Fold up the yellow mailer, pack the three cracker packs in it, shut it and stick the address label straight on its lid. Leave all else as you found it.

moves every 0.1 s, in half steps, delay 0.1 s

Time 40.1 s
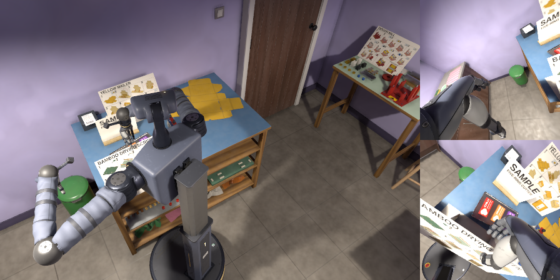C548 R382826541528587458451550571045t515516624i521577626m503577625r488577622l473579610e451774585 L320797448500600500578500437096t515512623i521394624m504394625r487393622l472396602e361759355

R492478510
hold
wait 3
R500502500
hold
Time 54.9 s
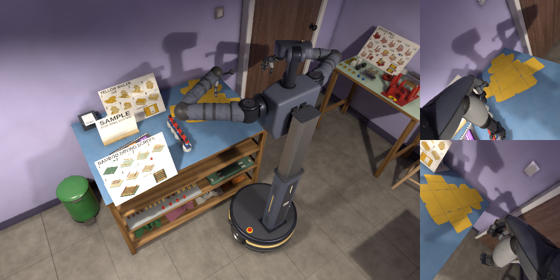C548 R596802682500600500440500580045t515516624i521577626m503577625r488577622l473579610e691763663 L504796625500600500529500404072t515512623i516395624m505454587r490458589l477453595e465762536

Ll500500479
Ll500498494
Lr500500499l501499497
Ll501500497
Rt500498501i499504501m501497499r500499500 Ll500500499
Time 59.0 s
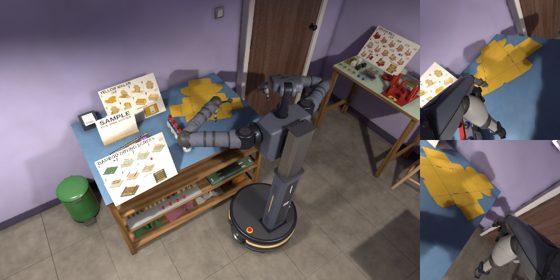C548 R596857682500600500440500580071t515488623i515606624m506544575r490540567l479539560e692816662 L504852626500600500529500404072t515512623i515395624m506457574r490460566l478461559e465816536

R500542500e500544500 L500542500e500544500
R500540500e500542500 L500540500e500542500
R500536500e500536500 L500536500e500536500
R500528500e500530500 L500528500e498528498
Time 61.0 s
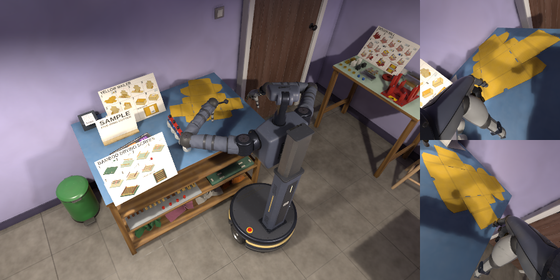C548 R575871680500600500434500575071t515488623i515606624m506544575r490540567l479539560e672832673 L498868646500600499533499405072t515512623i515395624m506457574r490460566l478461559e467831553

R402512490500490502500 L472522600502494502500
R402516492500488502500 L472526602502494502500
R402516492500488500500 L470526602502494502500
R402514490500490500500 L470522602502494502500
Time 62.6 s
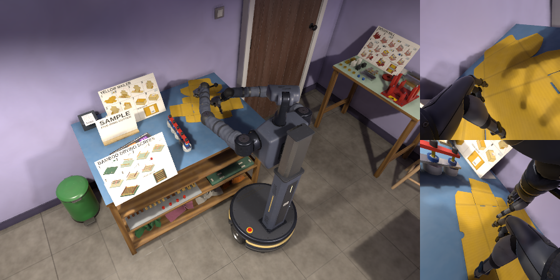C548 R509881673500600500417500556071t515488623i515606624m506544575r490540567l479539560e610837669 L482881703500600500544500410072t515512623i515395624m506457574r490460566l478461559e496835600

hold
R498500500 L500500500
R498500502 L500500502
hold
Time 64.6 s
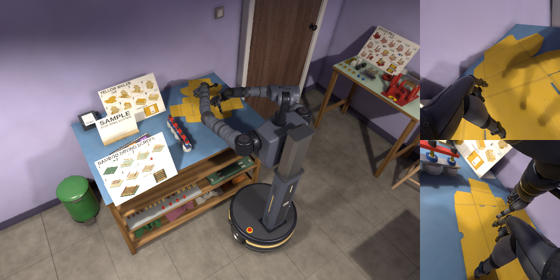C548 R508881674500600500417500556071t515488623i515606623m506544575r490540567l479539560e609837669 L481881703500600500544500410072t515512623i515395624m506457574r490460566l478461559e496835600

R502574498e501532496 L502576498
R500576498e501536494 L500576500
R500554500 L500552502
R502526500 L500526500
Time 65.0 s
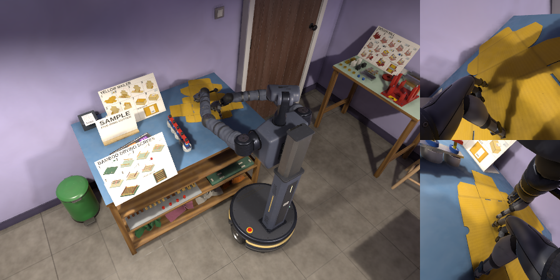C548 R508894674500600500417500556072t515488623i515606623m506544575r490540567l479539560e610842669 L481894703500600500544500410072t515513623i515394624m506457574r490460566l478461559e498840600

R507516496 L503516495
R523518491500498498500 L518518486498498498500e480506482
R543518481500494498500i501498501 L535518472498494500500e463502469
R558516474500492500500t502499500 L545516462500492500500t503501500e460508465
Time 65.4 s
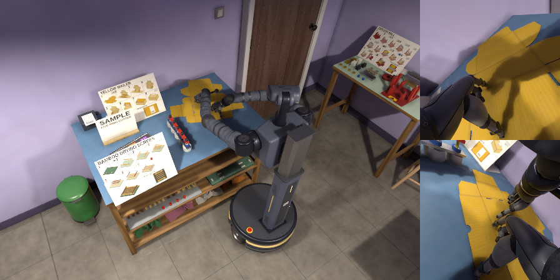C548 R511894672500600500416500555072t514488623i515608623m506544575r490540567l479539560e611843669 L484894701500600500545500411072t513511623i514393623m506457574r490460566l478461559e497841600

R560516473500492500500i501496502 L549516461500492500500i501503501e466510466
R558516476500490500500t502500500 L548516464500490500500t504501500i502503501
R556516476500490500500i500496501 L546516464500490500500
R558516476500492498500i500496501 L546516464500492498500t505500500
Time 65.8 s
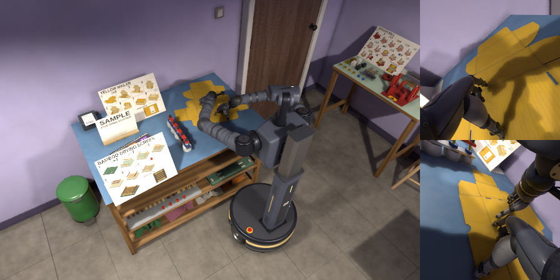C548 R524894666499600500412499548073t515487623i516606624m506544575r490540567l479539560e625844673 L495894692500600500552501414072t513513623i516394623m506457574r490460566l478461559e489842592

R560516475500492498500t502501501 L548516464498490498500i501503501
R560516475500490498500t503502501e557502509 L548516464498490500500
R561516477498488498500e557498507 L548516466500490500500t505500500i500504501
R559514480498488498500t500504501 L548516466500488500500t504500501i500505502
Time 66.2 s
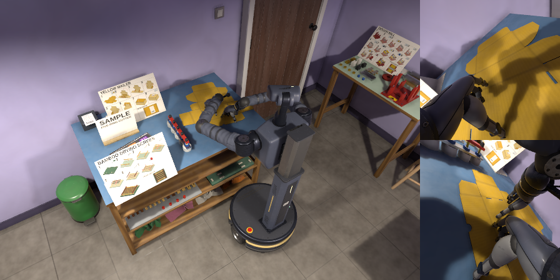C548 R536894661498600501409498542072t518487623i515606624m506544575r490540567l479539560e637844675 L505894685500600501557500418072t515512623i516394623m506457574r490460566l479461559e487843590

R561514481497486496500t499502501 L550516463498486500500i500506502
R564514483499484496500t498501500 L552516463498484500500t505501500i500507502
R565514487499484496500 L552518465498484500500i500508502e507508507
R561514489497482496500t498498499i500499500 L548518468498482500500i500509502
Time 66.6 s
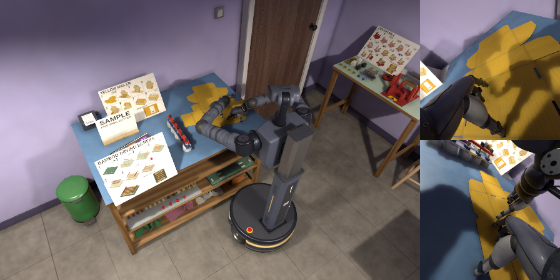C548 R547894657498600501406498533069t517490624i515604624m506544575r490540567l479539560e646844676 L513894679500600501565500424071t516512623i516395624m506457574r490460566l478461559e487844590

R556514495497482496500t498498499 L543516471498484500500t503501500i500510503
R536514497t498498499 L527518482498490500500i500510503
R516514499t498498499 L513518491t502501500i500511503
Lt501501499
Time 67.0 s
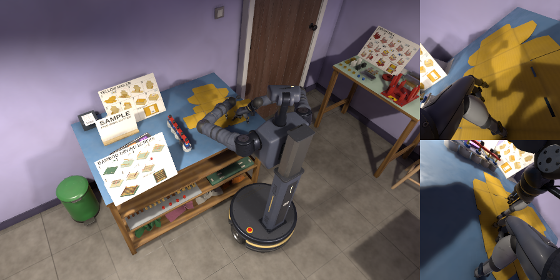C548 R556894656498600501403498524070t515489623i515605624m506544575r490540567l479539560e657843675 L520894675500600501572501430070t517512623i515398625m506457574r490460566l478461559e489844591

Ri501499500
Lt500501499i500510502
Lt500501500
Rt500501500 Lt499501500i500510502
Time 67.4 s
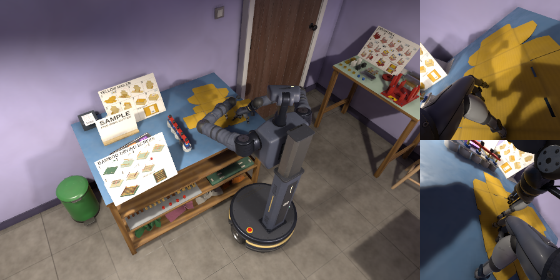C548 R556894656498600500403498524072t514488622i515605624m506544575r490540567l479539560e657843675 L520894675500600502572501430069t517512623i515398625m506457574r490460566l478461559e489844592

hold
Rt501503500
Rt501504501 Li501510502
Rt501504501
Lt499501499
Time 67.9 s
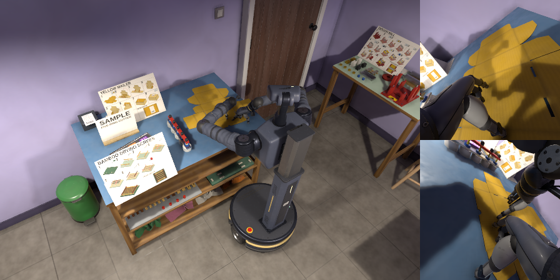C548 R556894656498600500403498524071t515488622i515606623m506544575r490540567l479539560e657843675 L520894675500600502572501431070t516513623i515399625m506457574r490460566l479461559e489844592

hold
Lt498500500
Lt499500500
Lt499499500
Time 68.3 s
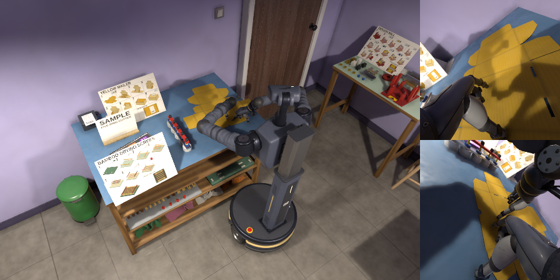C548 R556894656498600500403498524071t515489622i515606623m506544575r490540567l479539560e657843675 L520894675500600502572501431070t516513623i515398625m506457574r490460566l478461559e489844592

Rt501503501
hold
R502508502i501499500 L501512496t498497501
R502476502 L501480496t498496501
R502444502i501500500e499464506 L502448498t498496501
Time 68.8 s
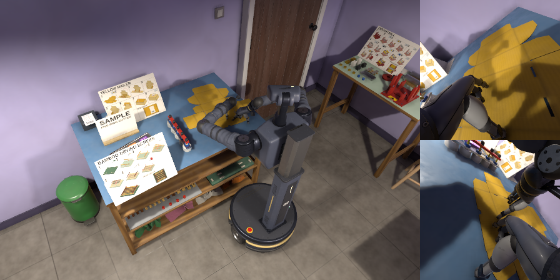C548 R556894656499600500403499524070t515489623i515606623m506544575r490540567l479539560e657842675 L520894674500600501572501431070t516513622i515398625m506457574r490460566l478461559e489844592

R500448500t500499500i500503499e495466505 L500450500t500499501i500499501
Rt499497500 L502478498t501502500i500489498
Ri499504499 Lt501503500i500488497
Rt500498500
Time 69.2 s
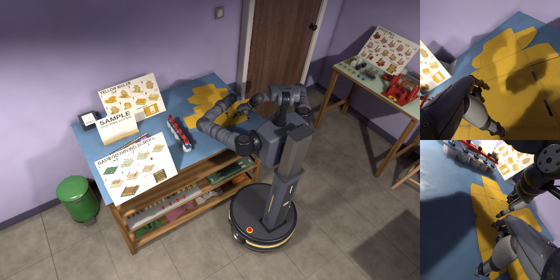C548 R556886656500600500403500524070t515489623i516604624m506544575r490540567l479539560e657837676 L521886674500600500572500430067t515511623i516400626m506457574r490460566l478461559e489841592

hold
Li500496499
R502500498
R502500500 L502500500
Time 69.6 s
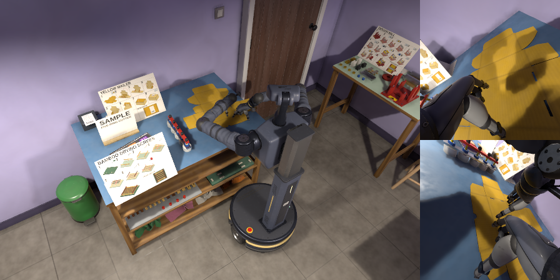C548 R556886656500600500403500524072t515488623i515606624m506544575r490540567l479539560e657837676 L521886674500600500572500430070t515512623i516398625m506457574r490460566l478461559e489841592

hold
hold
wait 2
R500498500
R500490500e500490500 L500492500e500488500
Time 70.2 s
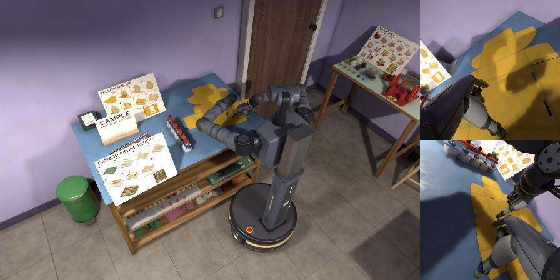C548 R556886656500600500403500524072t515488623i515606624m506544575r490540567l479539560e657837676 L521886674500600500572500430071t515512623i516396624m506457574r490460566l478461559e489841592

R500478500e500476500 L500478500e500474500
R502464498e500464500 L500462500e500462500
R502454498e500456500 L500452498e500456500
R500446500e500452500 L500446498e500452502
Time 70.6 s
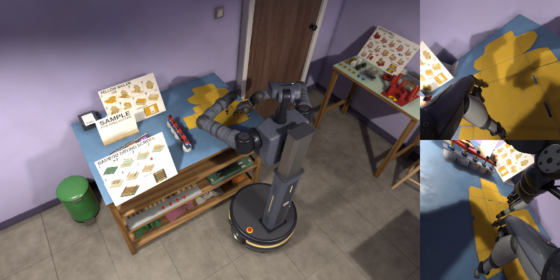C548 R556878656500600500403500524072t515488623i515606624m506544575r490540567l479539560e657830676 L521878674500600500572500430071t515512623i516396624m506457574r490460566l478461559e489833592

R500450500e500454500 L500450500e500454502
R500458500e500458500 L500458500e500458502
R500462500e500462500 L500462500e500460502
R500466500e500464500 L500464500e500464500
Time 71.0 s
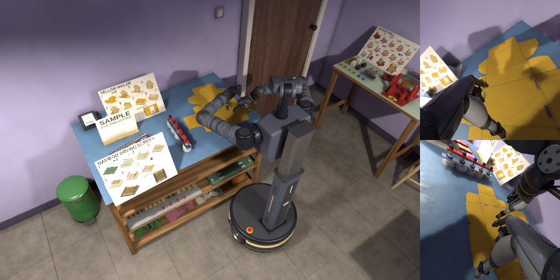C548 R556869656500600500403500524072t515488623i515606624m506544575r490540567l479539560e657822676 L521869674500600500572500430071t515512623i516396624m506457574r490460566l478461559e489826592

R500466500e500464500 L500464500e502466500
R500460500e500460500 L500460500e500460500
R500460500e500460500 L500460500e500460502
R500464500e500464500 L500464500e500464500
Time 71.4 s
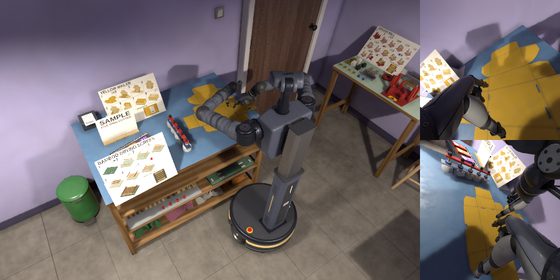C548 R556860656500600500403500524072t515488623i515606624m506544575r490540567l479539560e657812676 L521860674500600500572500430071t515512623i516396624m506457574r490460566l478461559e489815592

R500472500e500468500 L500472500e502468500
R500484500e500476498 L500484500e502476500
hold
hold
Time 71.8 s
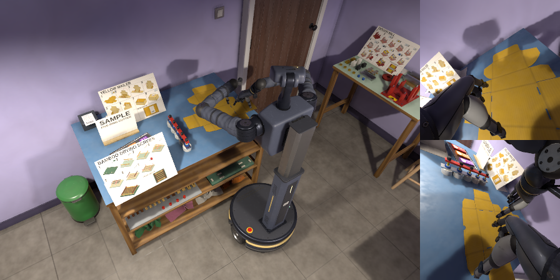C548 R556856656500600500403500524072t515488623i515606624m506544575r490540567l479539560e657807676 L521856674500600500572500430071t515512623i516396624m506457574r490460566l478461559e489810592

hold
hold
hold
hold
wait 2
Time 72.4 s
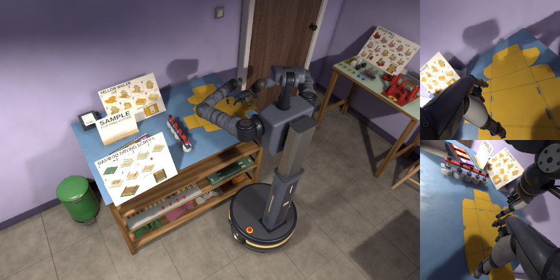C548 R556856656500600500403500524072t515488623i515606624m506544575r490540567l479539560e657807676 L521856674500600500572500430071t515512623i516396624m506457574r490460566l478461559e489810592

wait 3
L496504501500514500500
L493510504500530500500
L491514506500536500500
L491514506500536500500
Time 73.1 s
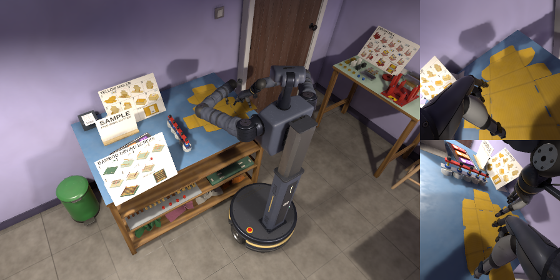C548 R556856656500600500403500524072t515488623i515606624m506544575r490540567l479539560e657807676 L520858675500600500561500421071t515512623i516396624m506457574r490460566l478461559e486811589

L489514506500536500500
L491512506500536500500
L491512504502536498500
L491512504502536498500e484496481
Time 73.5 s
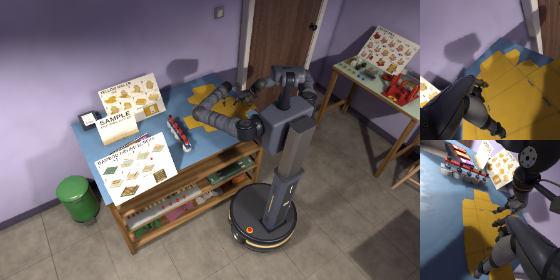C548 R556856656500600500403500524072t515488623i515606624m506544575r490540567l479539560e657807676 L518860676499600499540500409071t515512623i516396624m506457574r490460566l478461559e483812586

L491514506500536500500e486496482
L491512506500536500500
R500498500 L491514506500536500500
L493514506500536500500
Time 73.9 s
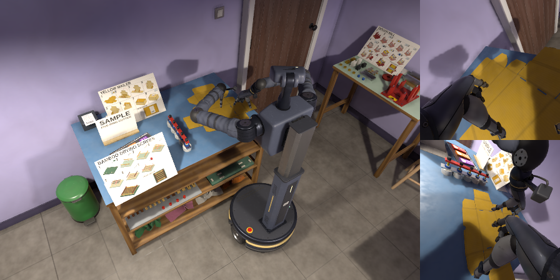C548 R556856656500600500403500524072t515488623i515606624m506544575r490540567l479539560e657807676 L516864677500600499510499401071t515512623i516396624m506457574r490460566l478461559e480812581

L491514506500536500500
L491512504500536500500
L491512504502536500500
L491512506502536500500
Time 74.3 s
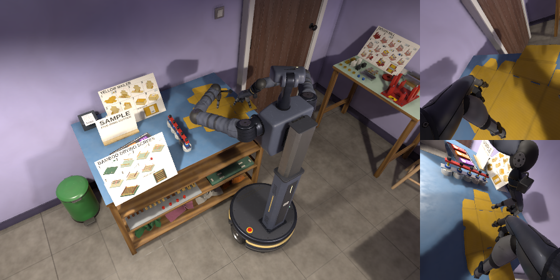C548 R556856656500600500403500524072t515488623i515606624m506544575r490540567l479539560e657807676 L514867678500600499483499401071t515512623i516396624m506457574r490460566l478461559e480813581

L491514506500536500500
L491514506500536500500
L491514506500536500500
L491514506500538500500
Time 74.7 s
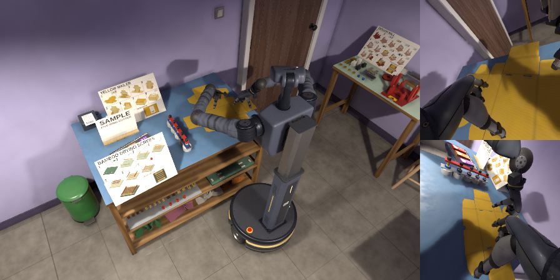C548 R556856656500600500403500524072t515488623i515606624m506544575r490540567l479539560e657807676 L512870680500600500457500410071t515512623i516396624m506457574r490460566l478461559e482816582

L491514506500538500500
L493514506500536500500
L491512506500536500500
L491512506500536500500
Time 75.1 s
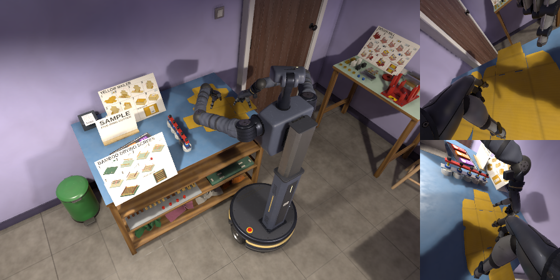C548 R556856656500600500403500524072t515488623i515606624m506544575r490540567l479539560e657807676 L510873681500600500434500425071t515512623i516396624m506457574r490460566l478461559e487819588

L493518506500534500500
L493528504500532502500
L496558503500520502500e534514528
L500584500e533526520
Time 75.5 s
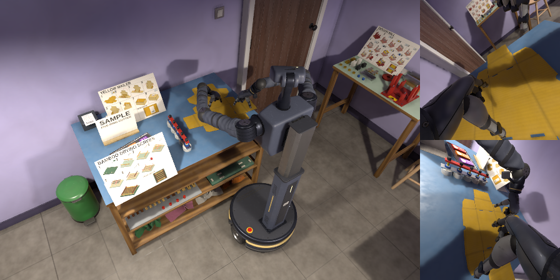C548 R556856656500600500403500524072t515488623i515606624m506544575r490540567l479539560e657807676 L509877682500600500419500442071t515512623i516396624m506457574r490460566l478461559e493820593

L500578500
L500558500
L500546500
L500542498
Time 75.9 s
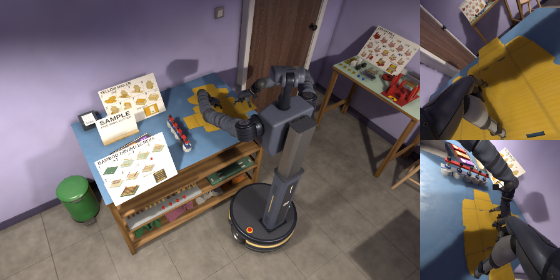C548 R556856656500600500403500524072t515488623i515606624m506544575r490540567l479539560e657807676 L509892682500600500417500444071t515512623i516396624m506457574r490460566l478461559e500826597

L498532498
Li499498499
Lt500498501
Lt500497501
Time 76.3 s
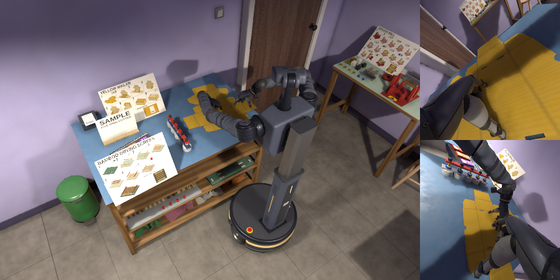C548 R557855655500600500403500524072t515488623i515606624m506544575r490540567l479539560e657807676 L509894682500600501417501444073t515514622i515396624m506457574r490460566l478461559e503827598

hold
Lt499496501i499497499
hold
Lt499496502i499496499
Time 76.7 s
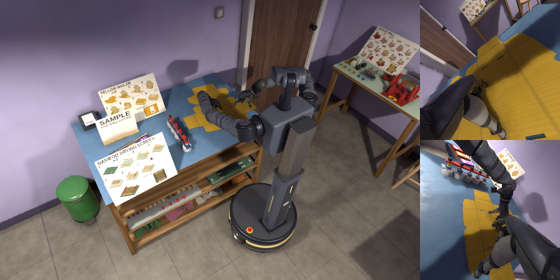C548 R557855655500600500403500524072t515488623i515606624m506544575r490540567l479539560e657807676 L509894683500600501417501444072t516513622i515395624m506457574r490460566l479461559e503827598

hold
Lt499496502
hold
hold
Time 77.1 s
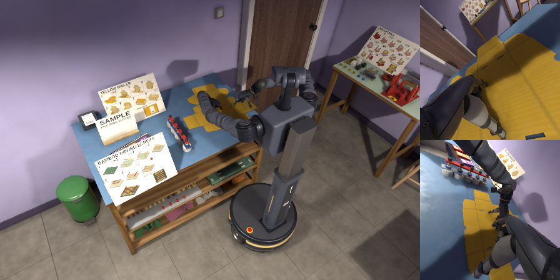C548 R557855655500600500403500524072t515488623i515606624m506544575r490540567l479539560e657807676 L509894682500600501417500444072t515513623i515395624m506457574r490460566l478461559e503827598

Lt499495502i499497499
Li499496499
hold
hold
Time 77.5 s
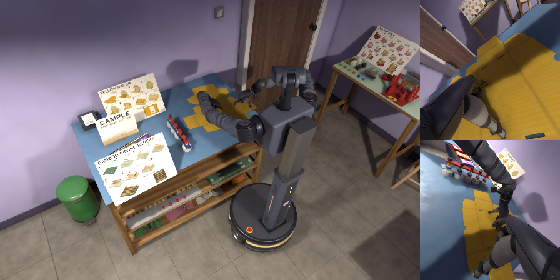C548 R557855655500600500403500524072t515488623i515606624m506544575r490540567l479539560e657807676 L509894682500600501417500444072t515513623i515394624m506457574r490460566l478461559e503827598

hold
R493518546507494503500t500507501i500487502 L498532498
R491534588513488505500t500512502i500482499 L500534498
R493540604514486507500t500513501i500484497 L509534492498498500500t499494502
R490540602514488507500t500511500i500488487 L520534486498494498500
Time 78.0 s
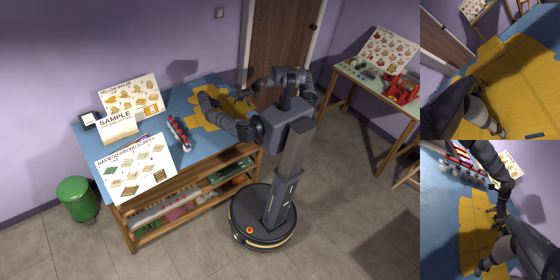C548 R556859667497600507402496518057t515495624i515590624m506544575r490540567l479539560e660809675 L509894682499600501417500444072t515513623i515395624m506457574r490460566l478461559e501827597

R490540602516488507500i500495492 L529534480498494498500
R492540600516488509500i500497492e506504499 L536532476496494499500t505493503i503496499
R494538601516488509500i500497494 L539530474494494499500t510491504
R494536599516488509500t500505494 L539530474496494499500t513491504i505499500
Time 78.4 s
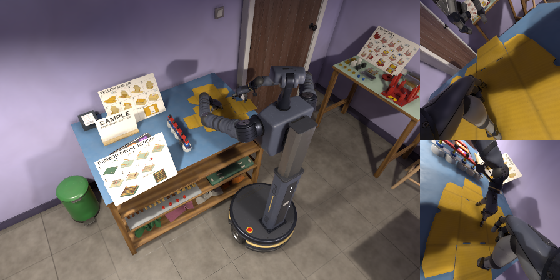C548 R554868689490598517401488508044t516504624i515582613m506544575r490540567l479539560e661810675 L513895680499600502420501440075t505515621i511392622m506457574r490460566l478461559e494830590

R493538597516486509500t500510486 L537530472496494499500t515491504i506500501
R493538597518486509500t500511491i500498500m500500499r500500499l500500499 L533530473495494497500t518490504i507501501e488508480
R492538598518488509500t500511500i501491497m500500497r500500497l500500498 L522530479t519490504i507502502e495508487
R494536591516488507500t500498501i500501500m500499500r500500499l500501500 Lt520489504i506503502
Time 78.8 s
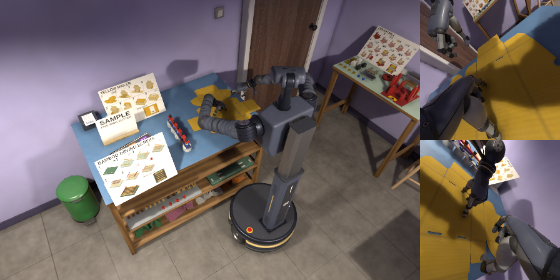C548 R552874707483595526402483498033t516514614i516579609m506544574r490540566l479539560e658813675 L519895676499600502422500437075t506514621i513391622m506457574r490460566l478461559e491830587

R498524558t500499494i500502500m500500501r500500501l500500501 L508532488495500497500t520489504
R498510521504498501500t500497492i499505501l500500501 Lt520488504i504504502
Rr500500501 Lt520488504
Rt500500497i500501500 Li502505502
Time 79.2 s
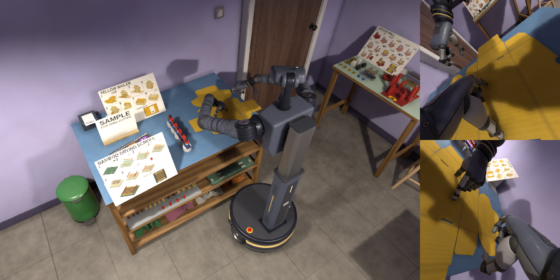C548 R551879720478592532402480492031t516515611i516578609m506544574r490540566l479539560e653818674 L520894676499600502422500437075t512514622i517392623m506457574r490460566l478461559e491829587

Rt500500499 Lt518488503
Lt517487503i501506502
R497504505
R495504505 Lt516487503i500507503
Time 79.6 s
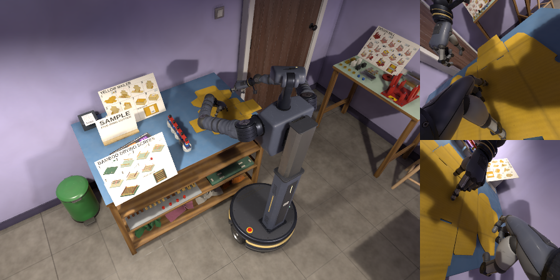C548 R551879720478592533402480491032t516515608i516579609m506544574r490540566l479539560e653818674 L520894676499600501422500437075t515514623i517391623m506457574r490460566l479461559e491829587

R497504505 Li500508503
Lt516486503
Li499508503
R498502502 Lt515486503i499509503
